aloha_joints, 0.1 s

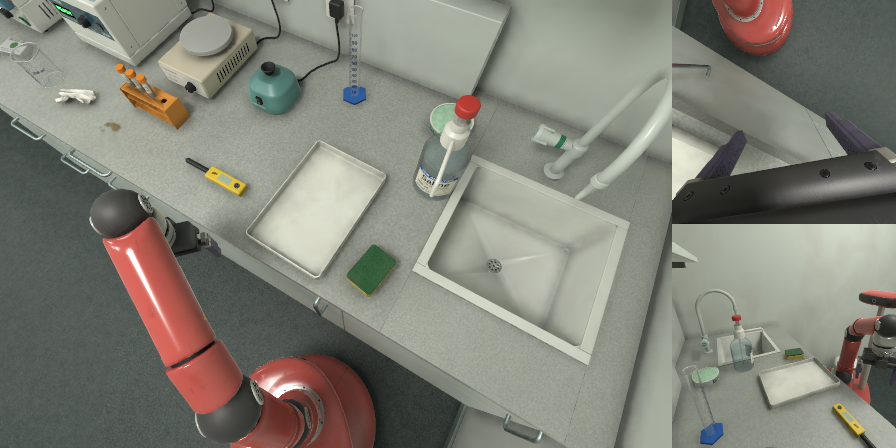R joints -3 7 12 62 -2 112 14, 440 87 897, 0 0 -100, 0 100 0, 110. Torso joints 150. Camera 155 -191 1560, 39 -6 -92, -24 -97 -4
[-0.052, 0.120, 0.205, 1.074, -0.027, 1.951, 0.245, 1.00, 0.150]

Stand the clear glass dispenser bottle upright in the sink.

[-0.052, 0.112, 0.201, 1.101, -0.024, 1.931, 0.244, 1.00, 0.176]
